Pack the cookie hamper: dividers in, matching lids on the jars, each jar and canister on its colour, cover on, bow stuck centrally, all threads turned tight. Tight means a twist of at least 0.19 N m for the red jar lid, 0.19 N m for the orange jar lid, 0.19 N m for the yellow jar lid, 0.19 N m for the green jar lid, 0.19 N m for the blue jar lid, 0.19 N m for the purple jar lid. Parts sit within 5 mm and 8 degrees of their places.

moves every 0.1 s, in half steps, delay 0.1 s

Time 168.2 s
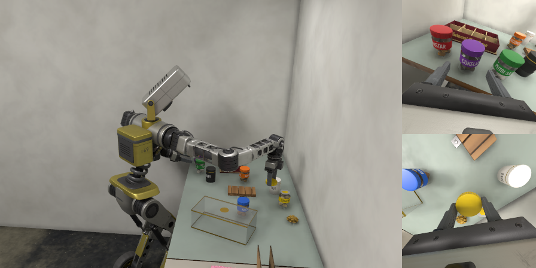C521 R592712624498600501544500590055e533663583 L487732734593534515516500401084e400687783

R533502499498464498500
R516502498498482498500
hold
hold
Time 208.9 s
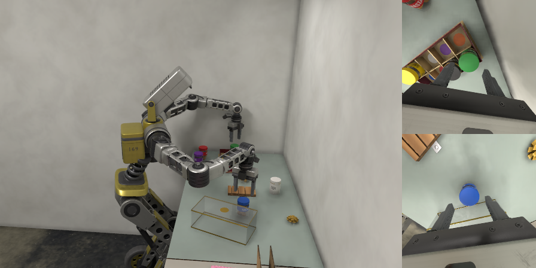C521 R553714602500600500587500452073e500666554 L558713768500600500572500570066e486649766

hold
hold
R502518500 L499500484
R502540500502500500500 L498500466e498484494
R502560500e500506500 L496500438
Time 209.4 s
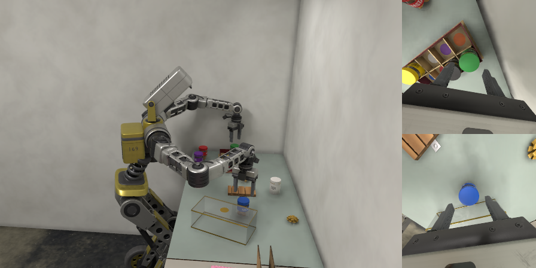C521 R553715602500600499587500451073e500667553 L558713767500600500572501570066e486649766

R500566500e498510500 L494500411
R500548500e502508502 L495500391
R500528500e502506502 L494500381
R500510500 L492500377500500500500
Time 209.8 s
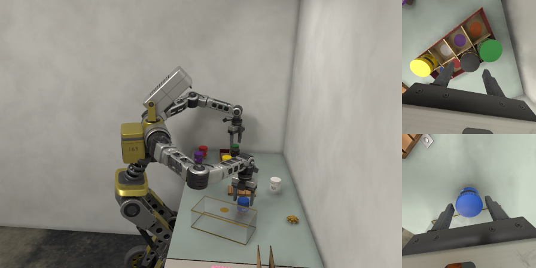C521 R553728602500600500587500451073e499669553 L557713749500600500572500570066e488644763

R500502502500500500460 L492500377
R500500500500500500460 L494500377
R500498500500500500460 L494502377e526492440
R502490504500500500490 L494500377e527492432
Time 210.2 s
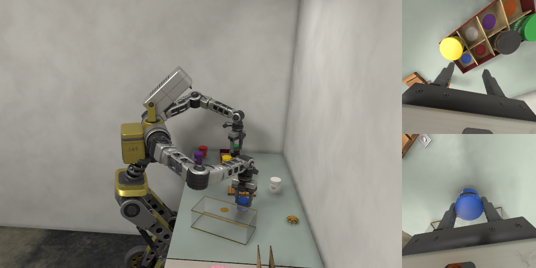C521 R553729602500600500587500451056e500669554 L555713722500600500572500570066e493642753

R505478510500500500490 L494500381e525496427
R509456519500500500490 L493500389
R512436525 L493500401
R516420531 L495500427
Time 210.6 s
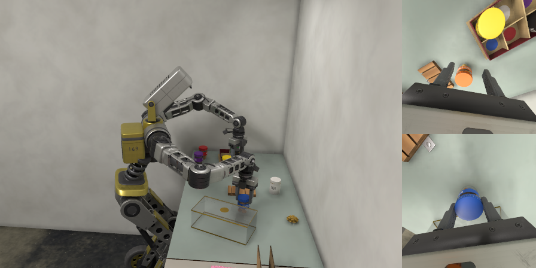C521 R554724604500600500587500451056e501668555 L554713695500600501572500570066e498641737

R518412535 L497502458
R518418533 L499500482
R514430529
R511450521
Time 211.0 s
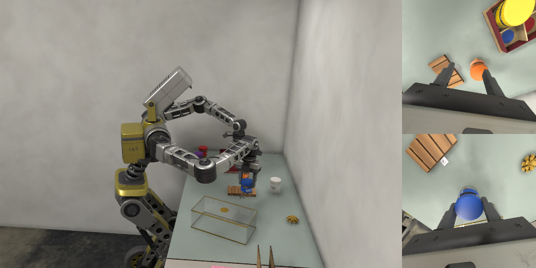C521 R558706611500600500587500452056e508664560 L553713684500600500572500570066e500643730

R505470512 L502500500
R502486504
hold
hold
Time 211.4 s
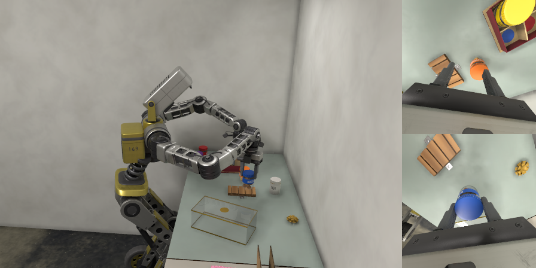C521 R559699614500600500587500452056e511662564 L554713684500600500572500570066e500643730

hold
B500500503
B500500510
B500500521
R502500502 L500500502 B500500533
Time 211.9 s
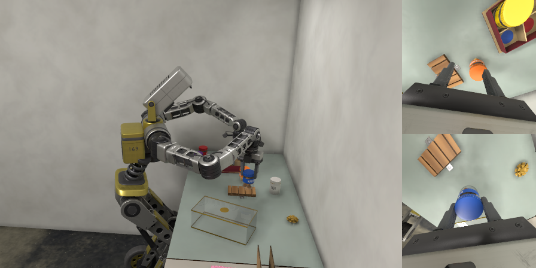C521 R560699615500600500588500453056e512662565 L553713686500600500571500571066e499643731

R502500504 B500500543
L500500502 B500500552
R500498502 B500500560
L500500502 B500500567
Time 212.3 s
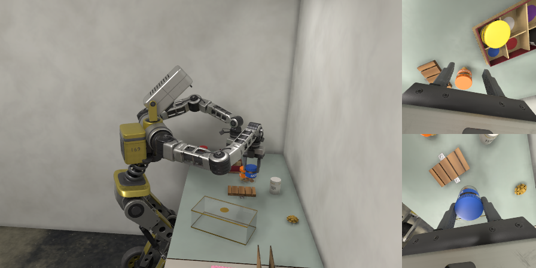C521 R565699633500600500593500464056e524662576 L550713701500600500562500579066e490643739

B500500572
B500500575
B500500577
B500500577
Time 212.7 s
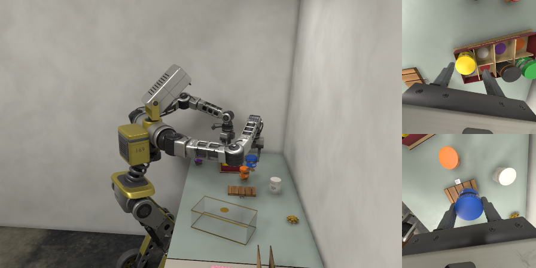C521 R569699663500600500599500485056e541662599 L539713727500600500543500590066e473643751

B500500576
B500500572
B500500568
B500500562
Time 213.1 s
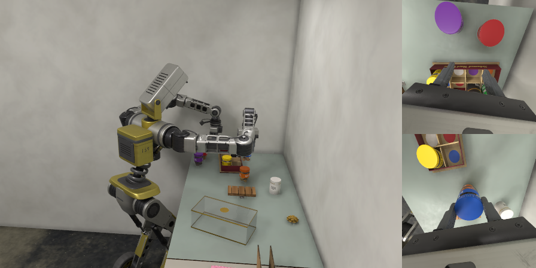C521 R565699695500600500600500508056e553662626 L521713750500600500521500598066e451643758

B500500554
B500500545
B500500535
R501500499 B500500525
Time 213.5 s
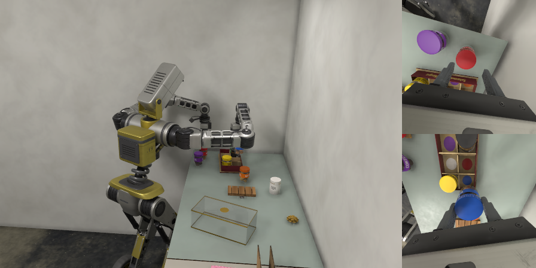C521 R558699717500600500597500525056e558662647 L506713764500600500504500600066e435643761

L502500499 B500500513
R502500496 L503500497
hold
hold
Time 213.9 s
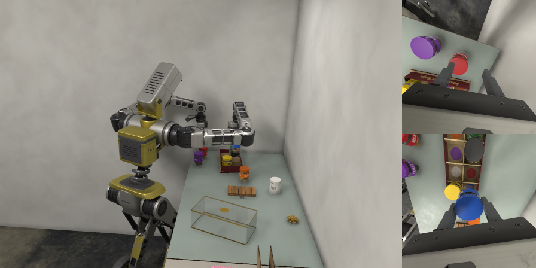C521 R556699723500600500596500530056e559662653 L501713768500600500499500600066e431643760

hold
R502500499500488500500
R502502496500474500500
R504510492500456500500
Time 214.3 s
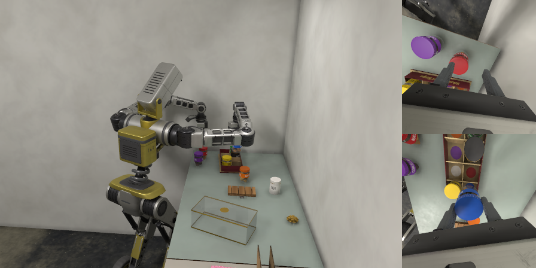C521 R556699723500600500594500533056e559662653 L501713767500600500499500600066e431643760

R504520489500444500500
R505522491500450500500
R502518493500466500500
R500510497500482500500
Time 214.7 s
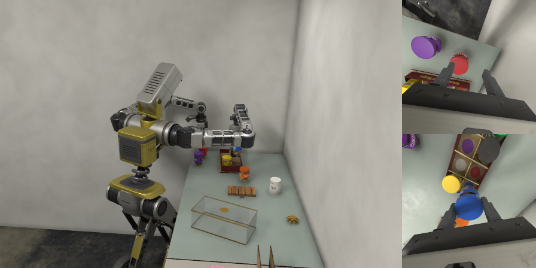C521 R557702721500600500577500564056e559664650 L501713767500600500500500600066e431643760

hold
hold
hold
R500516500
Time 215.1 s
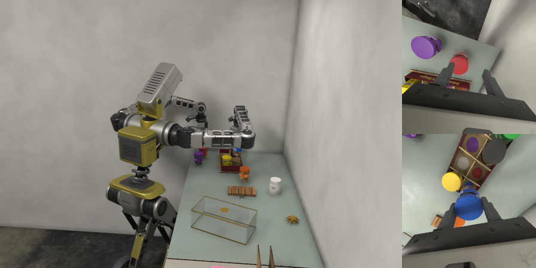C521 R557704720500600500572500570056e559664650 L501713767500600500499500600066e431643760

R500536500
R500558500
R500570500500498500500
R500564500
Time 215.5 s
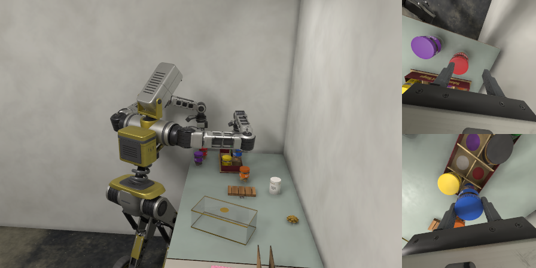C521 R557713721500600500572500570056e559667649 L501713767500600500499500600066e431643760

R502550499
R500540500
R500536500e500502500
R500528500
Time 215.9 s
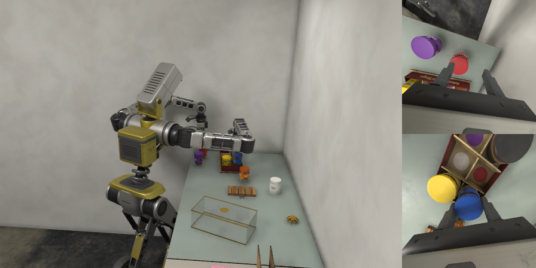C521 R557723720500600500571500570056e558670648 L501713767500600500500500600066e431643760

R500516500
R500508500
hold
hold
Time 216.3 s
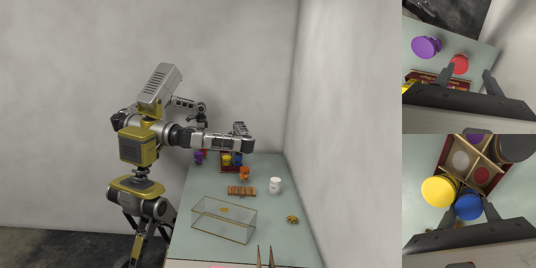C521 R557728720500600500571500570056e558671648 L501713767500600500500500600066e431643760

R500502500499500498510
hold
R500500500500500500500
hold
R500494500
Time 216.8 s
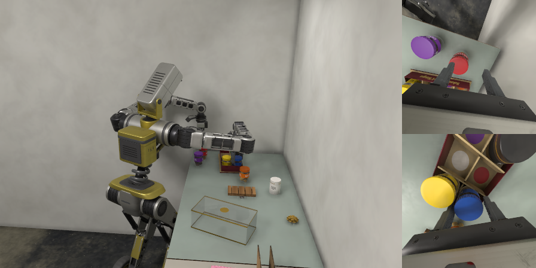C521 R557728720500600500571500570066e558671648 L501713767500600500499500600066e431643760

R499484498
R500464497
R502440496
R503430482
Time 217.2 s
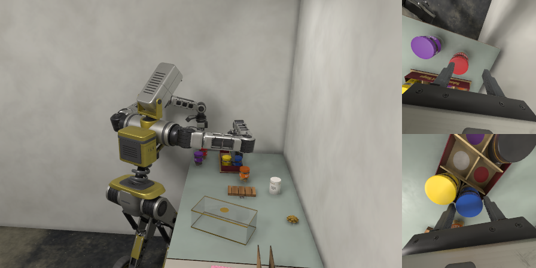C521 R557724720500600500571500570066e559670648 L501713767500600500499500600066e431643760

R508434460
R515452430
R522476405
R523500394500500500507
